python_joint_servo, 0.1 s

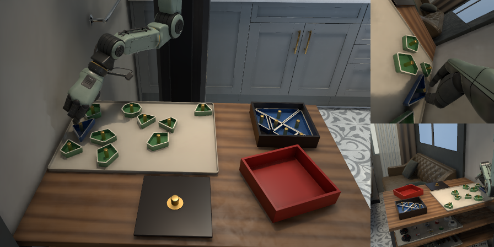R joints 22 1 102 -10 -56 -26, 566 -245 67, 2 -47 -88, 100 -6 6, 11, tips 20 35 149, 21 77 150, 8 52 90, -13 48 80. Torso joints 726. Camera 1348 238 707, -78 -12 -62, -15 99 0
arm.servo_j([0.388, 0.016, 1.773, -0.182, -0.970, -0.446])
arm.gripper.move(0.011)
arm.move_thumb(0.020, 0.035, 0.149)
arm.move_index(0.021, 0.077, 0.150)
arm.move_middle(0.008, 0.052, 0.090)
arm.move_ring(-0.013, 0.048, 0.080)
torso.move(0.726)

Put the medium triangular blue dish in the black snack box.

arm.servo_j([0.386, 0.012, 1.739, -0.188, -0.933, -0.435])
arm.move_ring(-0.013, 0.048, 0.079)
